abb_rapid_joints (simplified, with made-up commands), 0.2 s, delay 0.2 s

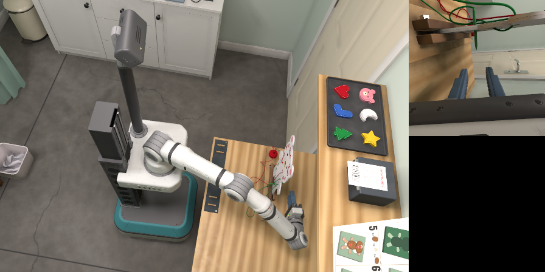R joints 26 74 51 62 104 140, 697 -95 102, -5 97 -23, 2 23 97, 30. Torso joints 474. Base. Camera 239 -630 1615, 1 47 -89, 99 11 7
MoveAbsJ [25.7,74.2,51.1,61.9,104.2,139.7], v10, fine, tool0;
g_MoveTo 30.0;
Set_torso [473.9];
Set_base [0.0,0.0,0.0];

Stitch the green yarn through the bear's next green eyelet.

MoveAbsJ [22.7,70.5,59.6,60.6,100.5,136.5], v200, fine, tool0;
Set_base [0.1,0.0,0.0];
